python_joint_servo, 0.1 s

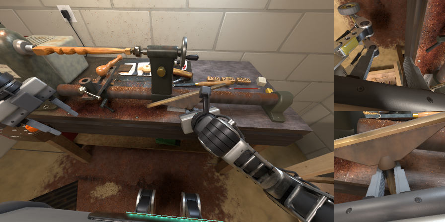R joints 24 22 -53 139 -10 -98 -145, 405 -66 904, 82 11 -56, 26 -95 19, 18. L joints -15 72 35 129 -77 102 106, 291 325 955, 6 -33 -94, 94 -31 17, 55. Torso joints 355. Camera 119 6 1226, 66 5 -75, 7 -100 0
right.servo_j([0.415, 0.377, -0.931, 2.424, -0.173, -1.707, -2.531])
right.gripper.move(0.018)
left.servo_j([-0.256, 1.250, 0.614, 2.252, -1.345, 1.788, 1.850])
left.gripper.move(0.055)
torso.move(0.355)

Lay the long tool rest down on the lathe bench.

right.servo_j([0.442, 0.328, -0.841, 2.438, -0.069, -1.889, -2.544])
right.gripper.move(0.000)
left.servo_j([-0.429, 1.235, 0.756, 2.196, -1.466, 1.824, 1.582])
